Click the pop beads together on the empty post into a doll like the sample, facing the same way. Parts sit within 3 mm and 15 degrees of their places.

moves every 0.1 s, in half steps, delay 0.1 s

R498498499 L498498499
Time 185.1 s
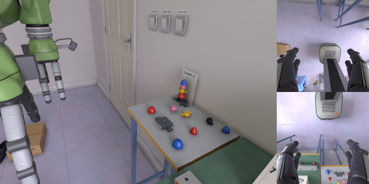C528 R454548293500600500450500587126t518426647i518574647m482574647r482426647e404513241 L432556360500600500550500413126t518574647i518426647m482426647r482574647e365515329

B502500501
B508502505
R500500500 L500500500 B517504509
B525506514
B533507518
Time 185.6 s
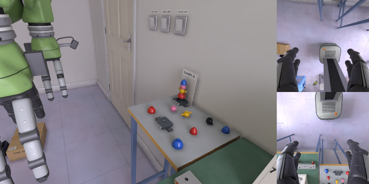C528 R456548297500600500449500586126t518426647i518574647m482574647r482426647e407513244 L433555363500600500551500414126t518574647i518426647m482426647r482574647e366515332

B540509522
B545511525
B549512527
B553513529
B555513531
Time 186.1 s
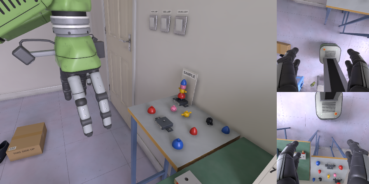C528 R472548324500600500441500581126t518426647i518574647m482574647r482426647e426513264 L442556388500600500559500419126t518574647i518426647m482426647r482574647e378515348

B556514532
B556514531
B555513530
B552512529
B548511527
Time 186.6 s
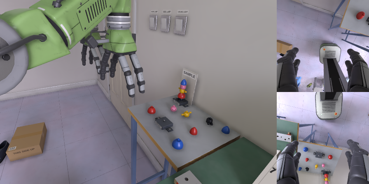C528 R487549360500600500432500573126t518426647i518574647m482574647r482426647e448513294 L450556419500600500568500427126t518574647i518426647m482426647r482574647e390515372

B542510524
B536508520
B530507516
B522505512
B513503508
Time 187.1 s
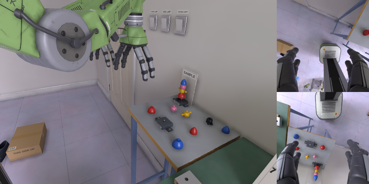C528 R494548384500600500426500568126t518426647i518574647m482574647r482426647e462513317 L453556441500600500574500432126t518574647i518426647m482426647r482574647e398515390

hold
hold
R498498492
hold
hold
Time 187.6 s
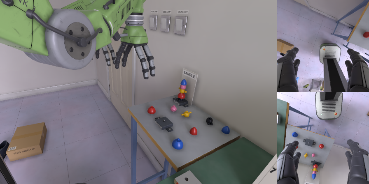C528 R494548385500600500426500567126t518426647i518574647m482574647r482426647e464513321 L453556442500600500574500433126t518574647i518426647m482426647r482574647e398515392

hold
hold
hold
hold
hold
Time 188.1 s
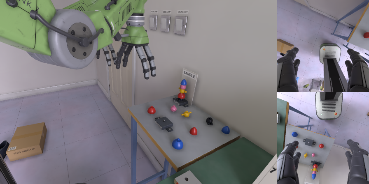C528 R495549386500600500426500567126t518426647i518574647m482574647r482426647e464513321 L453556443500600500574500433126t518574647i518426647m482426647r482574647e399515393

R512502498t500505500i500495500m500495500r500505500
R529506500t500511500i500489500m500489500r500511500
R550512500501500498500t500511500i500489500m500489500r500511500
R567516501505502494500t500510499i500489499m500489499r500511499
R582520500508504493500t500507500i500489500m500489500r500511500
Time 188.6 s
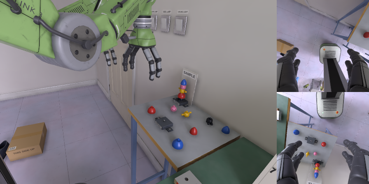C528 R503551386501600500426500567109t518437647i518563647m482563647r482437647e466515323 L453556442500600500574500433126t518574647i518426647m482426647r482574647e399515393

R592522500510502491500t500506500i500489500m500489500r500511500e524522518
R598522498509502489500t500505500i500488500m500488500r500512500
R598524498511504488500t500506500i500489500m500489500r500511500
R598524500513504488500t500507500i500489500m500489500r500511500
R598526500512504486500t500508500i500488500m500488500r500512500
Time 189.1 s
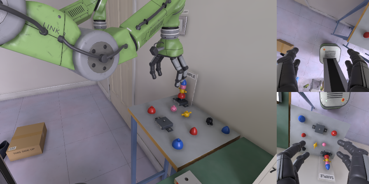C528 R529557387508599509428499569083t518447647i518546647m482546647r482454647e473521329 L453556442500600500574500433126t518574647i518426647m482426647r482574647e399515392

R596528500512506486500t500509500i500488500m500488500r500512500
R594530501512504486500t500509500i500488500m500488500r500512500
R594532499512504486500t500509500i500495500m500495500r500505500
R594536499512504486500t500510500i500495500m500495500r500505500
R590542500511504486500t500512500
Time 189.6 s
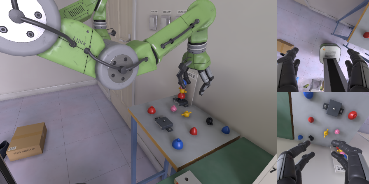C528 R556566388519596519430499572055t518461647i518532647m482532647r482468647e483527333 L453556442500600500574500433126t518574647i518426647m482426647r482574647e399515392

R585546499511504486500t500508499i500486497m500486497r500514497
R575552500511504488500t500501500i500499500m500499500r500501500
R565558499509504489500t500503499i500497499m500497499r500503499
R548558498507502489500t500501500i500505501m500505501r500495501
R529556500506502492500t500502500
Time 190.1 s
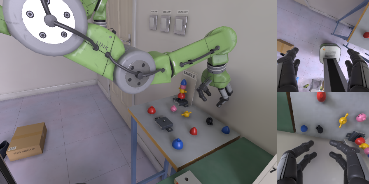C528 R578580388528593526433500574040t518470646i518526646m482526646r482474646e493530335 L453556442500600500574500433126t518574647i518426647m482426647r482574647e399515392

R516548499
R506538500
R500526500i500501500m500501500r500499500
R498516501
hold
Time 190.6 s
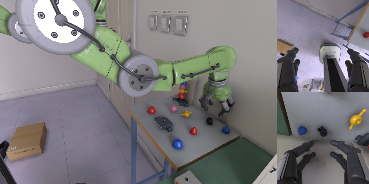C528 R581591388530591527433500574042t518471646i518528646m482528646r482472646e495532335 L453556442500600500574500433126t518574647i518426647m482426647r482574647e399515392

hold
hold
R498500499
hold
R496508501500498500500
R494520502
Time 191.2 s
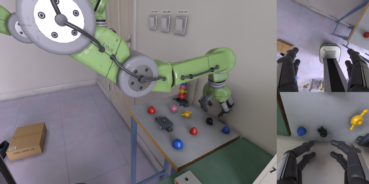C528 R581592388530591527433500574042t518471646i518529646m482529646r482471646e494532335 L453556442500600500574500433126t518574647i518426647m482426647r482574647e399515392

R494530502500498500500
R496532501
R498528501
R498522499
R498514499
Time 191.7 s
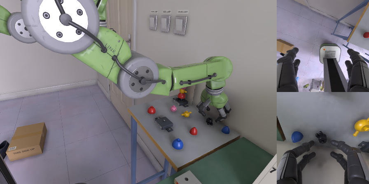C528 R581600389530591528432500573042t518471646i518529646m482529646r482471646e495533335 L453556442500600500574500433126t518574647i518426647m482426647r482574647e399515392

R498506499
hold
hold
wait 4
R498496499
hold
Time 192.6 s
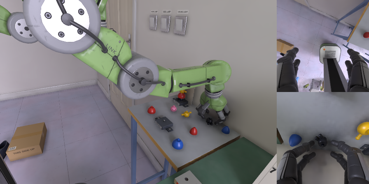C528 R581602389530591528432500573042t518471646i518529646m482529646r482471646e495534335 L453556442500600500574500433126t518574647i518426647m482426647r482574647e399515392

R498498499
hold
Rt500502500i500498500m500498500r500503500
Rt500508500i500492500m500492500r500508500
Rt500511500i500488500m500488500r500512500
Rt500511500i500488500m500488500r500512500
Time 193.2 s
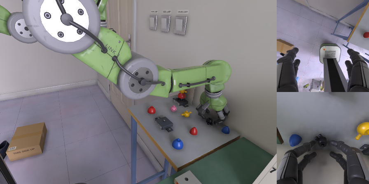C528 R581602389530591528432500573033t518475646i518525647m482525647r482476647e495534335 L453556442500600500574500433126t518574647i518426647m482426647r482574647e399515392

Rt500504499i500494498m500494498r500506498
Rt500515493i500478490m500479490r500521490
Rt500525487i500464480m500467481r500533481
Rt500530484i500460476m500466478r500534478
R498496499t500525489i500466483m500480490r500520490
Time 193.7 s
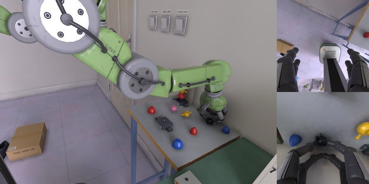C528 R581602389530591528432500573019t518482645i518517645m482505640r482495640e495534335 L453556442500600500574500433126t518574647i518426647m482426647r482574647e399515392

R498484499t500518493i500475490m500489496r500512496
R498472499500502500500t500515494i500478491m500492497r500508497
R496468499m500491496r500509496
R491470498t500515494i500478491
R476474497500506500500
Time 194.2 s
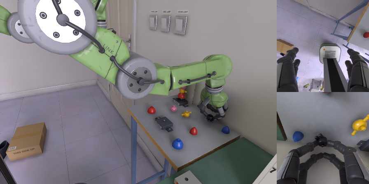C528 R580596389530591528433500574020t518482646i518518646m482506642r482495642e494534335 L453556442500600500574500433126t518574647i518426647m482426647r482574647e399515392

R454484493500516500500
R430486490500530500500t500517494i500476490m500489495r500510495
R411486487500544500500t500520491i500472487m500485492r500514492
R399488484500556500500t500523489i500468484m500482489r500518489
R395490486500562500500t500525487i500466481m500479487r500521487
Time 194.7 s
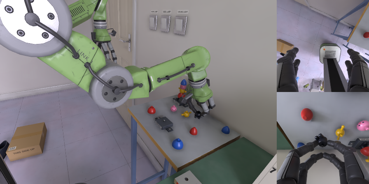C528 R563592386536591519455500589020t518482646i518518646m482506642r482495642e480537330 L453556442500600500574500433126t518574647i518426647m482426647r482574647e399515392

R398494487500562500500t500527486i500463479m500477485r500523485
R406496486500558500500t500529485i500460476m500474483r500526483
R417500487501548502500
R428504488501536502500
R443508490499524502500t500528485
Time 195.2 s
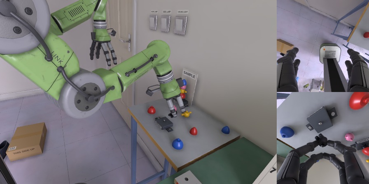C528 R538591382541591499505499600019t518483646i518518646m482505641r482495641e466539322 L453556442500600500574500433126t518574647i518426647m482426647r482574647e399515393

R458510492498516501500
R474510495t500525487i500463480m500478486r500522486
R487510498t500519492i500471487m500486493r500514493
R494506500501500502500t500513495i500480493m500494498r500506498
R498502499i500481493r500505498
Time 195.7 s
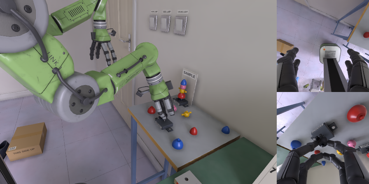C528 R530593380541591494515500599019t518483646i518518646m482505642r482495642e463539319 L453556442500600500574500433126t518574647i518426647m482426647r482574647e399515393

Rt500513495m500494497r500506497
Rm500494497r500506497
hold
R500504500t500512495i500482493m500495497r500505497
R502508501
R500510500
